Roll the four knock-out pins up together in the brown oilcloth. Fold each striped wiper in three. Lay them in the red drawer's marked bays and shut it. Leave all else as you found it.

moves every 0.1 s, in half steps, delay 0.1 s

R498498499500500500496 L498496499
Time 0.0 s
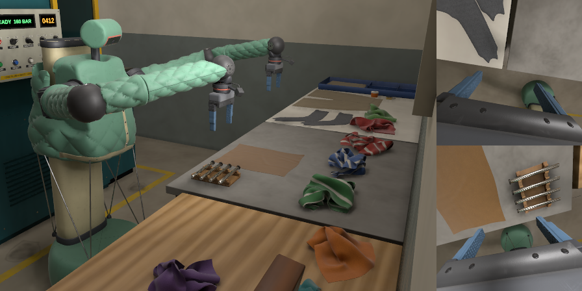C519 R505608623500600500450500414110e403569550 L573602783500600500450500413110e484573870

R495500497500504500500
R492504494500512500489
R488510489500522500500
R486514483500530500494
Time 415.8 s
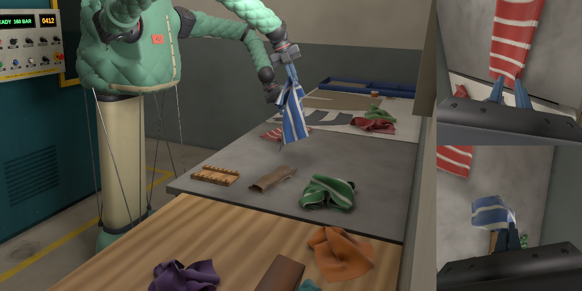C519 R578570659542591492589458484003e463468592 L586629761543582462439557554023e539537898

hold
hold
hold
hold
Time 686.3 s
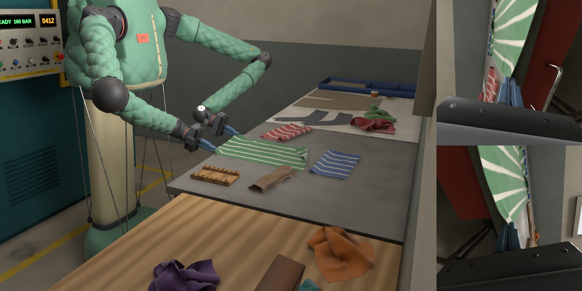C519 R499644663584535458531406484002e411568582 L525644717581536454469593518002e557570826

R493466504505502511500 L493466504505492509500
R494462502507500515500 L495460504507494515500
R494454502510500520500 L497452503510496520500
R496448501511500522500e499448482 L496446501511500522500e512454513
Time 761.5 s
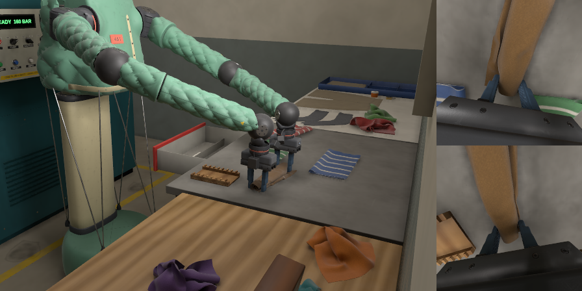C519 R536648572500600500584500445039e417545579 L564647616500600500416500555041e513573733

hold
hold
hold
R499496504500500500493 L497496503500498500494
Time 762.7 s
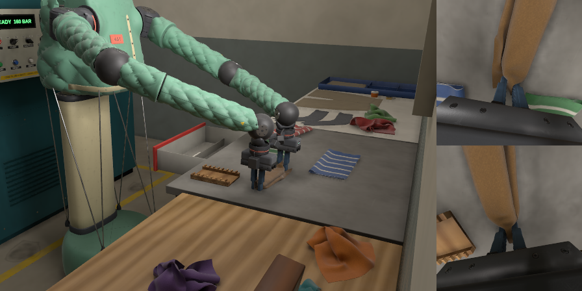C519 R536648572500600500584500446013e417545579 L564647616500600500416500554012e513573733

R499496502499500498495 L497496503500502500496
hold
R497496503
L499496502500500500495
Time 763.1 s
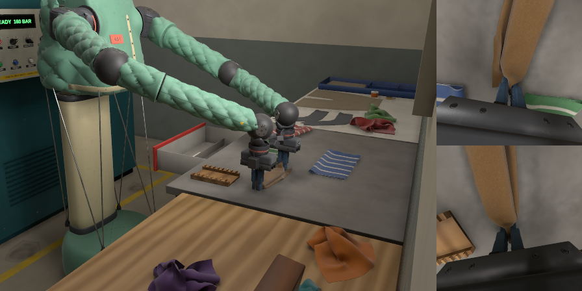C519 R536648572501600500584500446008e416545579 L564647616500600500416500555007e513573733

hold
L497496503
hold
hold
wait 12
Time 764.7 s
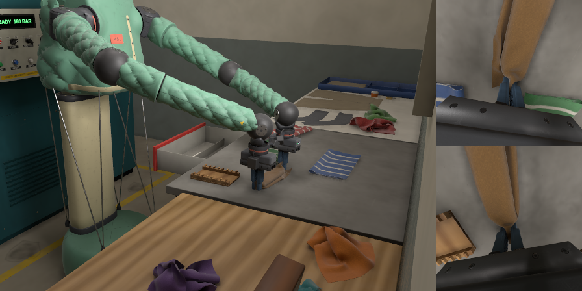C519 R536648572501600500584500446008e416545579 L564647616500600500416500555005e513573733

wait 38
R499496502498500501504
hold
hold
hold
hold
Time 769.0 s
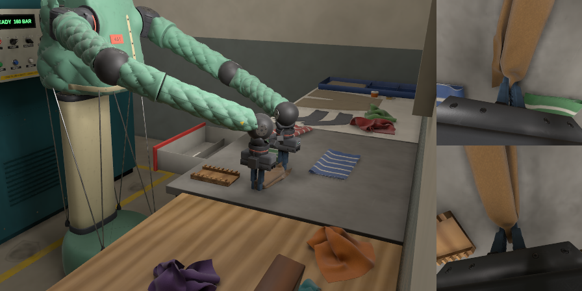C519 R536648572500600500584500446012e416545579 L564647616500600500416500555004e513573733

hold
R499494502500500500494
R499494502500500500494
R499496502500500500494
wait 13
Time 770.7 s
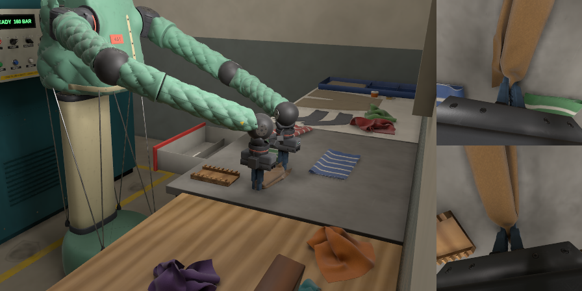C519 R536647572500600500584500446007e416545579 L564647616500600500416500555004e513573733

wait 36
R499494502 L499494502
R499490502 L499490502
R499488502 L499488502
R499486502 L499486502
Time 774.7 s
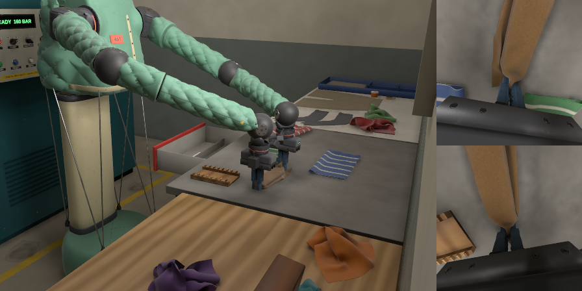C519 R536647572500600500584500446007e416545579 L564647616500600500416500555004e513573733

R499484504 L497484503
R499482504 L497482503
R499482504 L499484504
R499482502 L499484504
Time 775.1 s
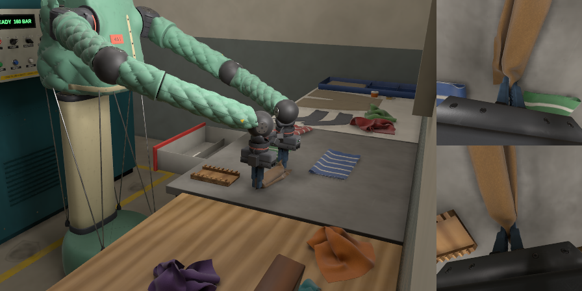C519 R536645572500600500584500446007e415543578 L563644616500600500416500555004e514572734

R499484502 L499486504e489486472
R499484502 L499484502
R499482502 L499482502
R497482503 L497482503
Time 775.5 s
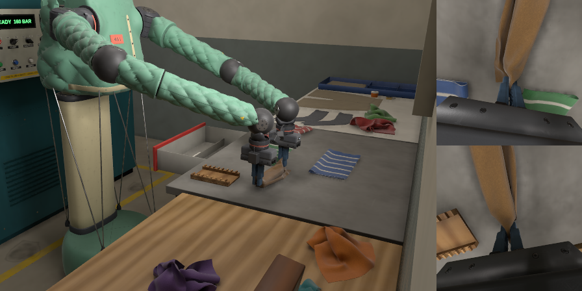C519 R536643572500600500584500446007e415542578 L564642616500600500416500555004e515571734

R497484503e524506516 L497482503
R499484502 L499482502
R501484502 L499484502
R499488502
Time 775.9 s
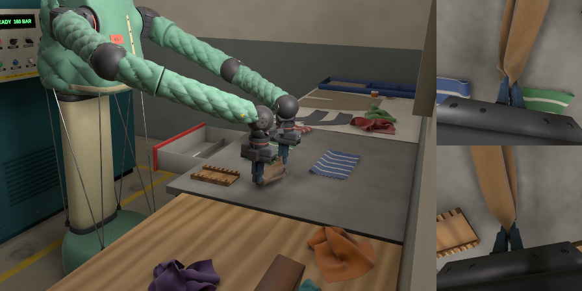C519 R536640572500600500584500446007e415540577 L564640616500600500416500555004e516570735

L499492502
hold
hold
hold
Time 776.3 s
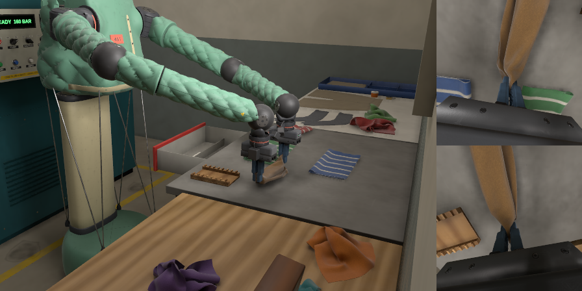C519 R536640572500600500584500446007e415540577 L564640616500600500416500555004e516570735

R497488505 L497488505
R498480507 L496482507
R496472507 L497474509
R495470510 L495470510
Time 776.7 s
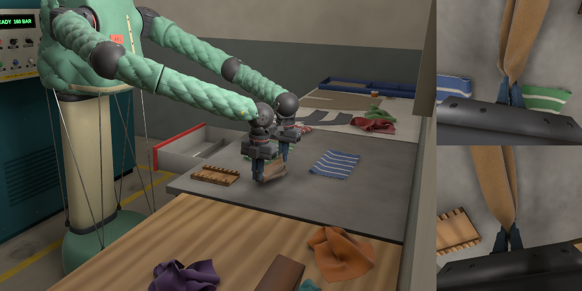C519 R536638573500600500584500446007e414539576 L563637617500600500416500555004e517569736

R495468512 L495468512
R496470514 L494468514
R494472521 L494472521
R491472526 L491474526
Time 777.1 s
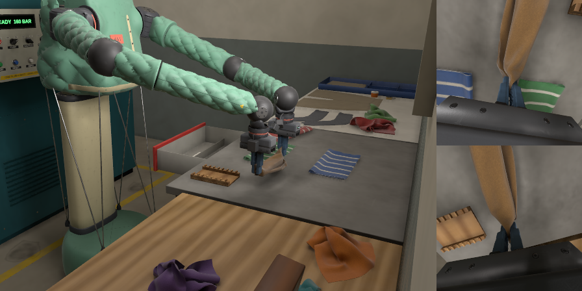C519 R535633575500600500584500446007e413537575 L563632619500600500416500555004e518569739

R490476535e513498509 L488480535500498500500
R487480540 L484482543
R486484544502498499500 L483484547
R486488542 L485486546499498502500
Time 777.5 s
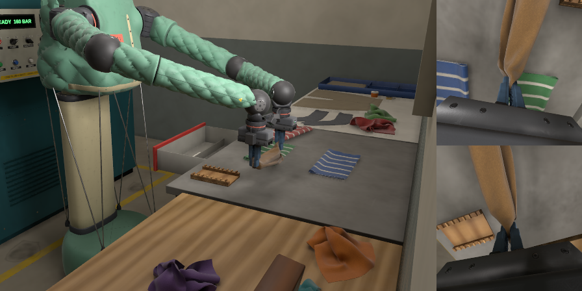C519 R533629583501600500585499447007e411534574 L560629627501600500416500554004e523570750

R486488544501498502500 L484488545
R487488546 L483490545
R486488544500498500500 L483490545500498500500
R484488545e512504507 L483488547e507506529
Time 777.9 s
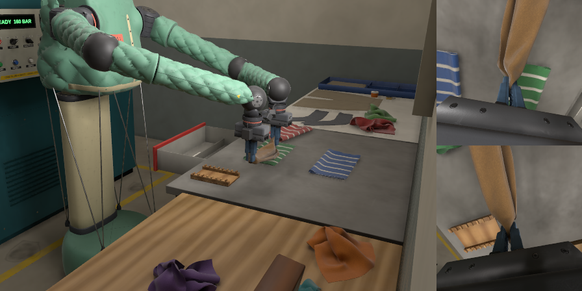C519 R530628590500600500585500447007e410533573 L557628635500600500415500553004e525572757

R483490547e513502509 L481488548e508504531
R482492550500498500500e515504508 L480490552e507506536
R480494552 L477494553501498502500
R479494553 L477496553
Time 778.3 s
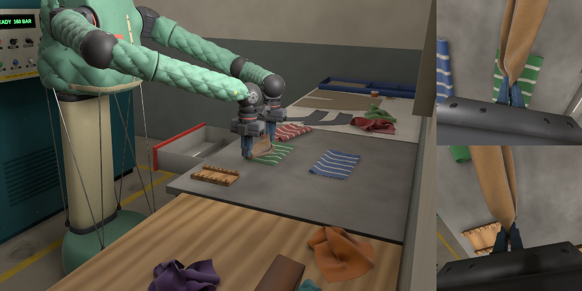C519 R527627601500600500586500448007e409531572 L553627646500600500414500552004e528573771

R479496553 L479498553
R478496551500498500500 L479498553
R480496550 L479496553500498500500
R479496553 L477496553
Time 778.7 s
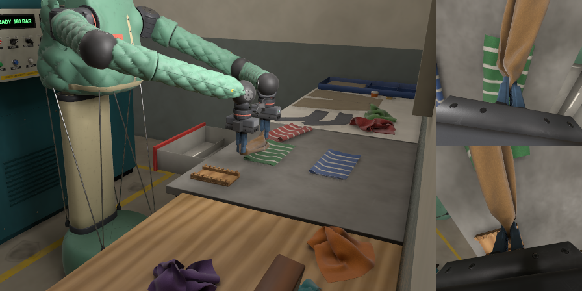C519 R522627611500600499586499449007e408531572 L549627657500600500414500551004e528575782

R479496553502498501500e516506510 L477496553
R480494552 L477496553501498502500
R480494552500498500500 L477494553
R478498551 L477498553
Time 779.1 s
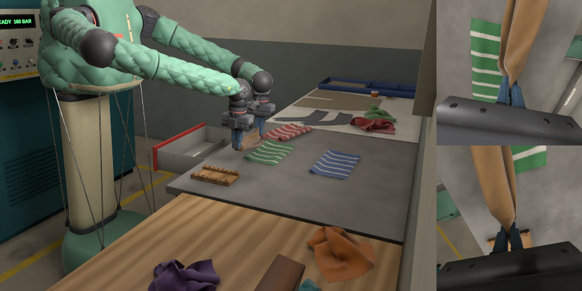C519 R519627622500600500587500450007e408531572 L544627667500600500413500550004e528577793

R478496551 L479496553500498500500
R480496550 L477496549
R483496541500498500500 L481496539
R489496526e517504509 L485496527
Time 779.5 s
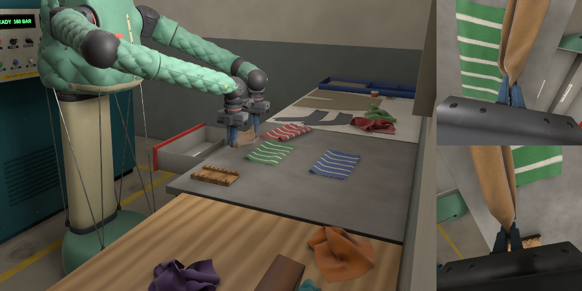C519 R515628631500600500587500451007e409532573 L540627677500600500413500549004e528577803

R493496512 L494496514e501502504
Le502498493
R498492501
hold
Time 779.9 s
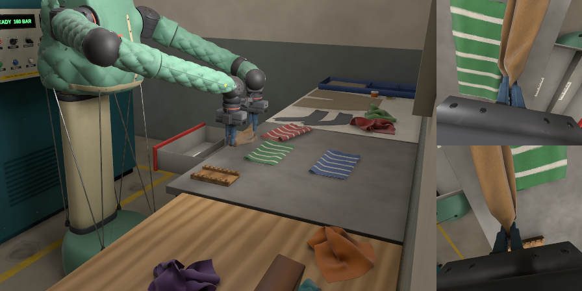C519 R514628633500600500587500451007e410530573 L540627679500600500413500549004e528577805

hold
hold
R498496499
hold
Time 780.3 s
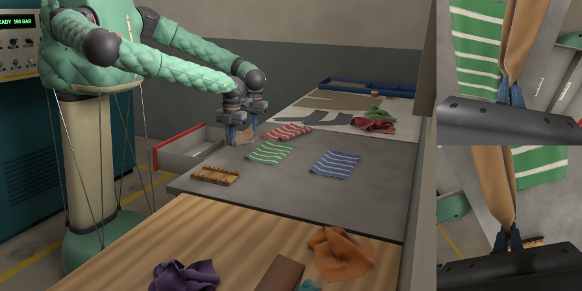C519 R514628633500600500587500451007e410530573 L539627679500600500413500549004e528577805

hold
hold
hold
hold
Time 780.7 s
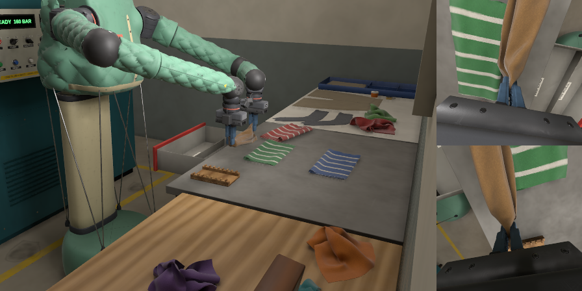C519 R514628633500600500587500451007e410531573 L539627679500600500413500549004e528577805

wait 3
R491494513 L492496515
R487496527 L486496529
R483496545 L481498546
R479496555501500502500 L477496553499498502500
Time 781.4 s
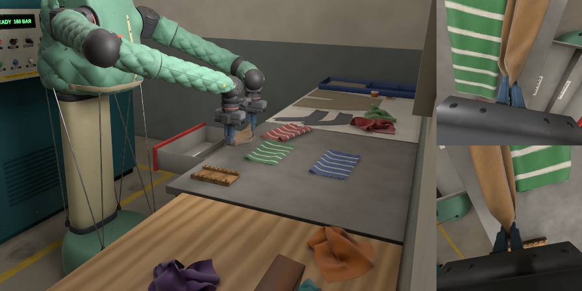C519 R513628636500600500587500451007e410531573 L538628682500600500413500549004e528577808

R475498560 L476498560
R475500560502498501500 L475498560501498502500
R476500558 L474498558
R477498555e526506517 L476498558
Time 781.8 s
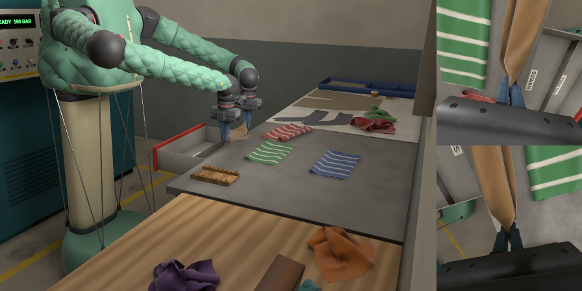C519 R508628650499600501588501452007e413533575 L532628696499600500412499548004e525577822

R477498555501498502500 L476498558501500502500
R476496558 L474498558
R474500558 L474498558501498502500
R474498558 L474498558501498502500
